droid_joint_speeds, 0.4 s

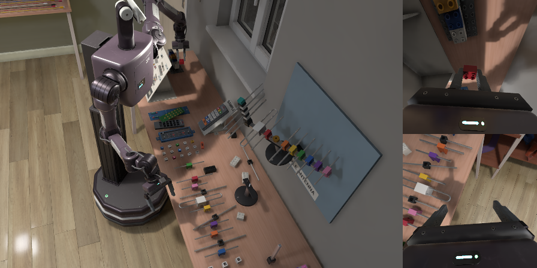R joints -7 -5 36 120 -40 -80 28, 436 -399 109, 45 -19 -88, -39 -92 0, 110. L joints 54 129 -110 89 -38 46 -4, 65 622 132, 26 -31 -91, 87 48 8, 30. Torso joints 747. Base. Camera 797 -1141 1448, -20 66 -73, 92 37 9

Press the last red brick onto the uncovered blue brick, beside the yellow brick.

[0.00, 0.00, 0.00, 0.00, 0.00, 0.00, 0.00, 0.00, 0.20, -0.19, -0.45, -0.80, 0.00, 0.54, 0.20, 0.82, 0.000, 0.000, 0.000, 0.000]
